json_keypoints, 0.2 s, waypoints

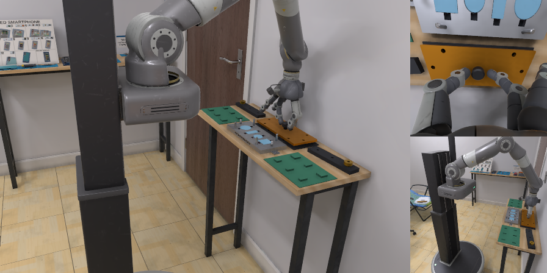R 621 236 903, 2 0 -100, -10 100 0, 37, tips 0 -31 176, 30 125 157, 0 29 179, -30 125 157. Base. Camera -132 -935 1427, 31 86 -40, 95 -32 3
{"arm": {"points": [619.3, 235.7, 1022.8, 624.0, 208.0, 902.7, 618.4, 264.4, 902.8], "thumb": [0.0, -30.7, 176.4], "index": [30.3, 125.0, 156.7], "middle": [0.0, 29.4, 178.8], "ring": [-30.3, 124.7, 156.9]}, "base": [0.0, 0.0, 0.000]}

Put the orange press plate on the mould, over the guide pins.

{"arm": {"points": [619.3, 235.6, 1023.1, 623.5, 213.8, 903.1, 619.0, 258.4, 903.2], "thumb": [0.0, -25.1, 176.1], "index": [30.3, 125.1, 157.0], "middle": [0.0, 22.4, 177.8], "ring": [-30.3, 124.4, 156.4]}}
